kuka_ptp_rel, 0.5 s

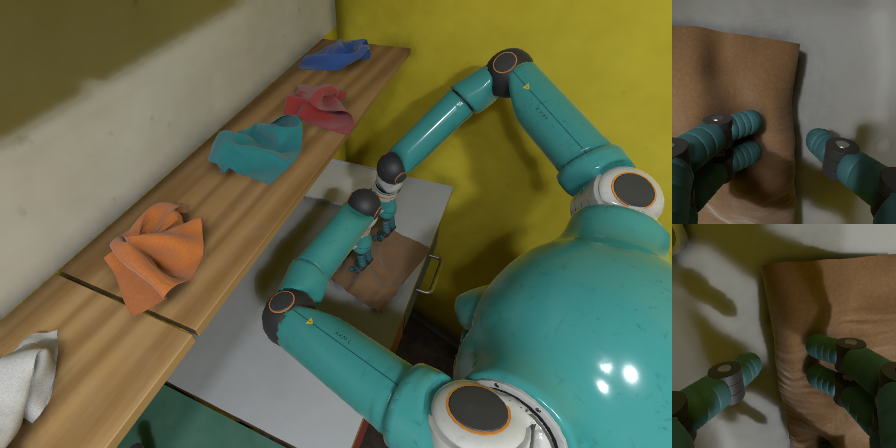R joints 120 57 -122 106 89 -43 -111, 522 -171 864, 24 5 -97, -97 -5 -24, 29, tips 0 -24 146, 12 22 147, -12 23 147. L joints 91 22 -70 85 -118 87 84, 509 -57 854, 26 -1 -97, 96 6 26, 29, tips 0 24 146, 12 -22 147, -12 -23 146. Torso joints 452. Base. Camera 50 418 1659, 50 -49 -71, -75 -66 -7

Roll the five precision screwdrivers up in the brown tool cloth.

R: PTP_REL {A1 -0.90, A2 -0.73, A3 0.21, A4 -1.37, A5 0.12, A6 0.29, A7 -0.56}
R: GRIP(29.1)
L: GRIP(29.4)
